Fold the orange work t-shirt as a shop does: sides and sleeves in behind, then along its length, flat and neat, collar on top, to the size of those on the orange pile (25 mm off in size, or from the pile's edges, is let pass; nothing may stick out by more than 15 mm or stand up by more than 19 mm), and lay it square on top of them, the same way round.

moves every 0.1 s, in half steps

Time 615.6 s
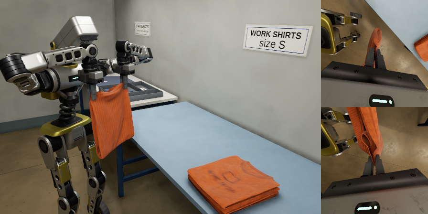C520 R421590501500600500584500446008e372546453 L452590548500600500584500446006e476554617

L499500498 B514499426
B514499424
B514499424
B514499427
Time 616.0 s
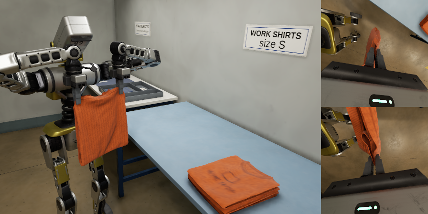C520 R409590486501600500569500428008e349546451 L449590525500600500569500428006e488554586

B514499432
B512499439
B510500447
L499498502 B508500457
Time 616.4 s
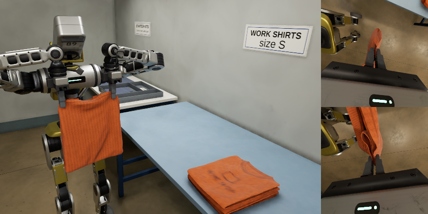C520 R397590477501600500555500417008e331546453 L444590508500600500555500417006e493554559

R501498503 B506500468
B504500480
L501500503
R502500501 B504500499
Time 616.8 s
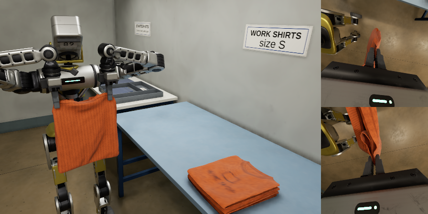C520 R394590475500600500551500414008e325546454 L442590503500600500551500414005e494554550

B510500501
B517500500
B524500500
B531500500
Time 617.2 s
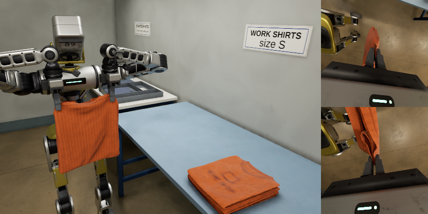C520 R398590468500600500551499414008e329546449 L446590497500600500551500414005e498554545

B538500500
B544500499
B549500500
B553500500
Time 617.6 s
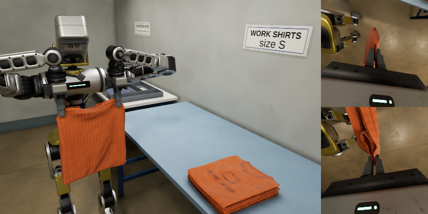C520 R408590451500600500551500414008e339546433 L457590479500600500551500414005e507554528

B558500500
B562500500
B565500500
B567500500
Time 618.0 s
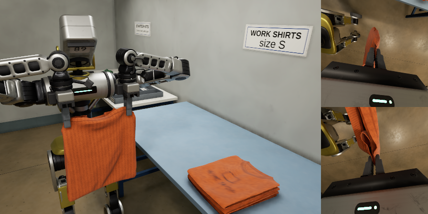C520 R423590427500600500551500414008e352546409 L471590456500600500551500414005e521554505

B570500500
B571500500
B571500500
R500500500500500500500 B571500500
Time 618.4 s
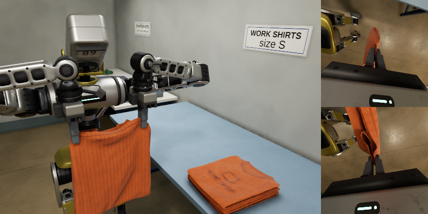C520 R439590400500600500551500414008e368546383 L487590429500600500551500414005e537554479

B571500500
B569500500
B566500500
R499498502 B563500500
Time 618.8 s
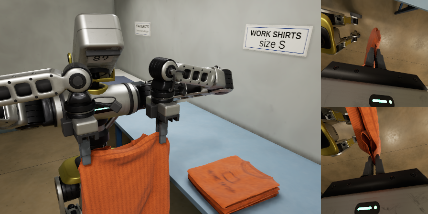C520 R454590374500600500551500414008e384546357 L503590403500600500551500414005e553554453

B560500500
B556500500
B551500500
B545500500
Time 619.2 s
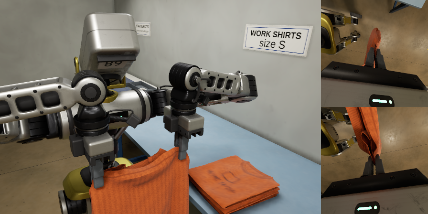C520 R467590354500600500551500414008e397546335 L515590382500600500551500414005e565554431

L499498502 B539500500
B534500500
B527500500
B520500500
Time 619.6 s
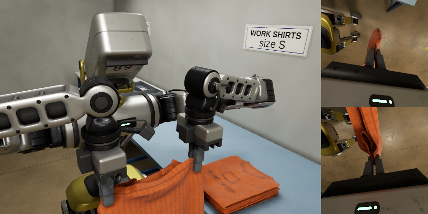C520 R474590342500600500551500414008e405546322 L522590370500600500551500414005e573554418

B513500500
B507500500
B502500503
B501500508
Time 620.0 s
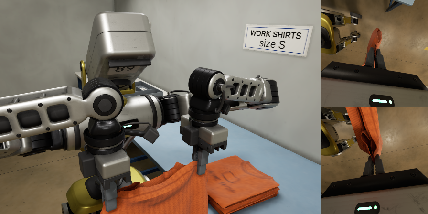C520 R476590340500600500552500415008e407546319 L524590369500600500552500414005e575554415

B502500515
B503500522
R503500499 B504500529
L502500501 B504500536
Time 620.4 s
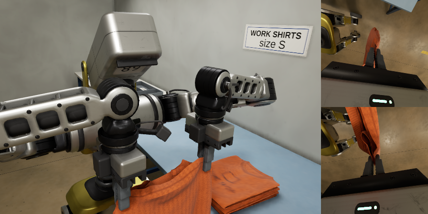C520 R483590340500600500558500419008e414546315 L528590373500600500558500418005e576554422

B505500542
L501500503 B506500548
B507500554
B507501559
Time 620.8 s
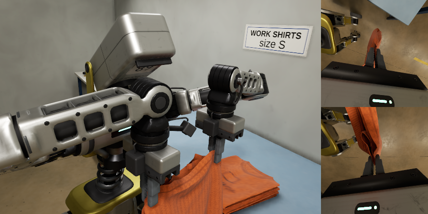C520 R497590343500600500570500428008e432546308 L537590383500600500570500428005e577554438

R502500501 L502498501500498500500 B508501564
R502500501500498500500 B508501568
B509500572
B509500575
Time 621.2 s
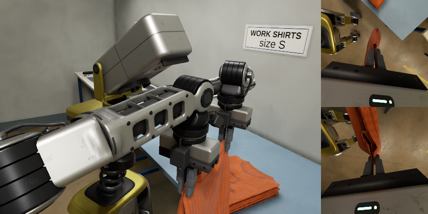C520 R516590351500600500584500445008e459546303 L547590398500600500584500445005e574554460

B509501578
B510501580
B510501582
L500500500 B510501583
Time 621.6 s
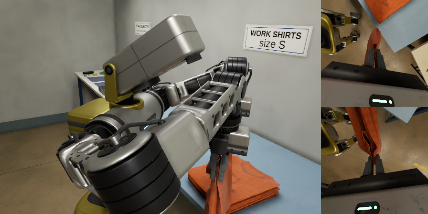C520 R535590365500600500595500467007e492546304 L554590418500600500595500467005e565554484

B510501583
B510500583
B510500582
B510501581
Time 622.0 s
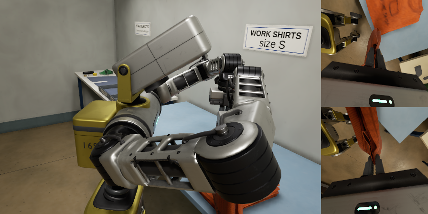C520 R551590383500600500600500492007e524546314 L555590439500600500600500492005e550554506

B509501579
B509501576
B509501572
B508500568
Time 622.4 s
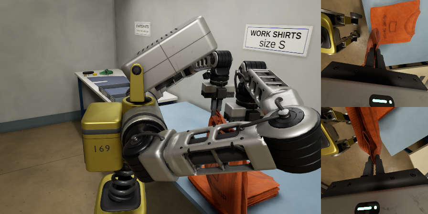C520 R561590403500600500599500515007e551546330 L552590458500600500599500515005e531554522

B507500564
B507500560
B507501554
B506500548
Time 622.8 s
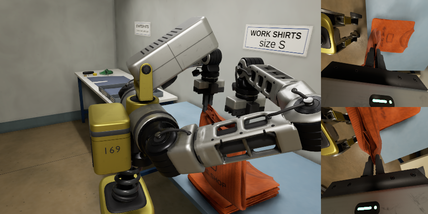C520 R565590419500600500595500532007e569546346 L547590472500600500595500532005e514554532

L500500498 B505500542
B504500537
B504500530
B503500523
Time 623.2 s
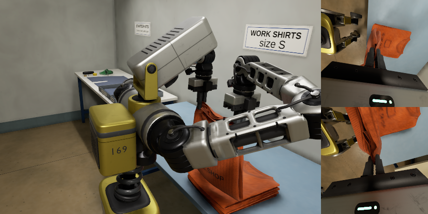C520 R566590429500600500591500542007e578546358 L542590480500600500591500542005e503554536

R501500498 B502500515
L501500498 B501500508
R499498497
hold
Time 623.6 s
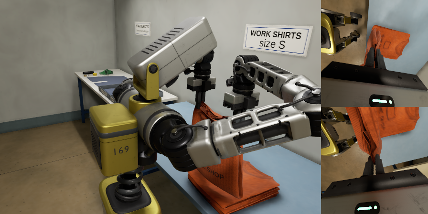C520 R566590431500600500590500544007e581546361 L542590481500600500590500544005e500554537

hold
R500500500
hold
hold
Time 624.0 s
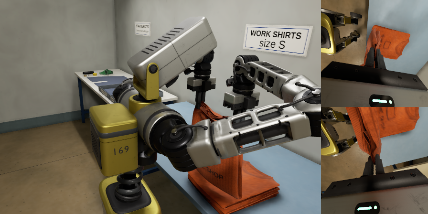C520 R566590430500600500590500544007e581546361 L542590481500600500590500544005e500554537

hold
hold
hold
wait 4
R494500500 L494500498
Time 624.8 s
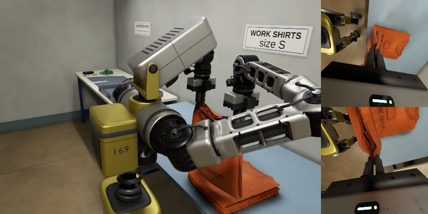C520 R566590430500600500590500544007e581546361 L542590481500600500590500544005e500554537

R488500498499500502500 L488500498
R486500497 L484500496499500502500
R484500496 L482500496
R484500498 L482500496
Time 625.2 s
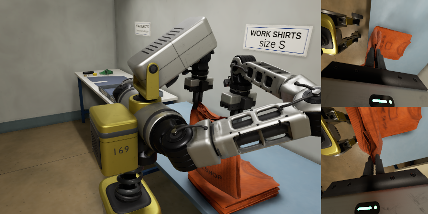C520 R563590430500600500590500544007e581546361 L538590480499600500590501544005e499554537

R482500497499498502500 L480500497499498502500
R480500497 L480500497
R482500497499498502500 L480500497499498502500
R482500496499498504500 L481502495499500504500
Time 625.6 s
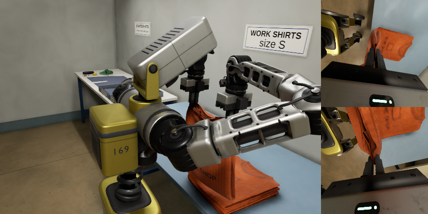C520 R559590429498600499589502545007e580545361 L534590479498600499589502545005e497554538

R481502495 L481502495
R481504495499500502500 L481502495499498502500
R482502497497500501500 L481502495499498502500
R482502497497498503500 L481502495497500503500
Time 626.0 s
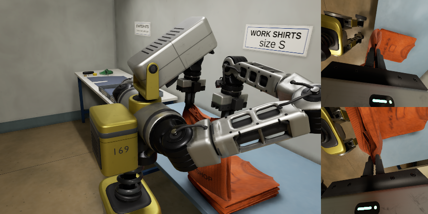C520 R555591428497600498589504545007e580545362 L529591478496600498589504545005e496554539

R482504496499498504500 L481504495
R482508496499498504500 L481508495499498504500
R482510496499500504500 L481510495
R484514496499500504500 L482514496499500504500
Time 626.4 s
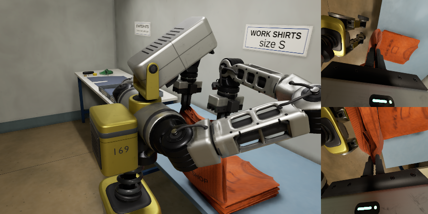C520 R551593427494600497589507545007e581545362 L525593477494600497589506546005e494555540

R486518497 L484518496499500504500
R491520497499498504500 L490520498
R493520497 L494520498497500501500
R496518499499500502500 L496518499497500503500
